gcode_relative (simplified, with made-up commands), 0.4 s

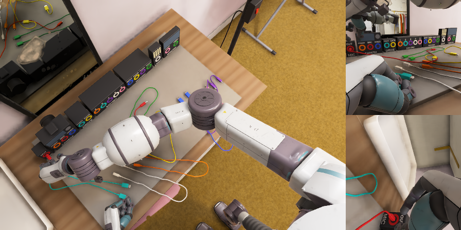R 795 319 114, 68 -7 -73, 15 99 5, 8, tips 21 37 153, 24 78 154, 9 54 89. L 483 237 -5, 13 -58 -80, -95 17 -27, 0, tips 48 -78 126, 30 -53 80, 8 -50 80. Base. Camera 374 84 1095, 22 -22 -95, -70 -71 0

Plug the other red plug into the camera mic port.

T1 G91 G1 X-5.8 Y-89.1 Z1.0 A3.1 B17.0 C-17.0 S8.7
T1 M100 (middle) 0.0 -0.9 1.0
